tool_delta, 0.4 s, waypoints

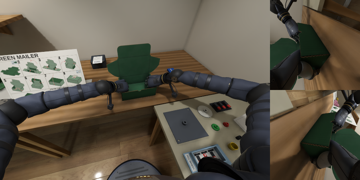R 117 494 512, -2 75 66, -99 10 -14, 6, tips 16 36 124, 20 57 124, 4 58 124, -12 59 121, -27 60 109. L -92 496 465, -20 77 61, -96 -2 -29, 10, tips 15 -32 124, 20 -56 123, 5 -59 124, -13 -59 121, -27 -60 109. Base. Head -11 47. Camera 514, 0 73 68, 100 0 0

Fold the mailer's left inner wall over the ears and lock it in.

R498500502485507510507t500496500i500504500m500504500r500504500l500504500 L497502500507505494559t500530500i501466503m500473501r500473501l500469499 B500500500
